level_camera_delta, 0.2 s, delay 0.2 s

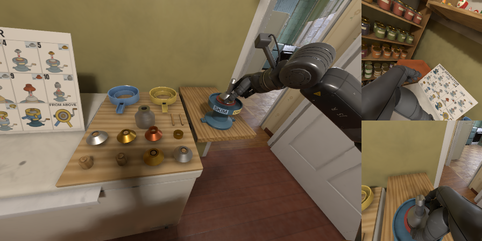R 203 206 414, -50 84 21, 38 0 92, 36, tips 15 12 125, 15 82 126, 6 44 67, -10 42 59, -22 40 54. L -364 -94 -96, 6 46 88, 100 1 -8, 96, tips 15 12 123, 21 -106 124, 4 -106 125, -13 -107 122, -28 -104 102. Base. Head -20 24. Camera 330, 6 64 77, 100 -10 0

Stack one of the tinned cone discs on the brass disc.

R499492500500500500506t500495500i500506500m500500500r500500500l500500500 L500500500500500500500 B500500500
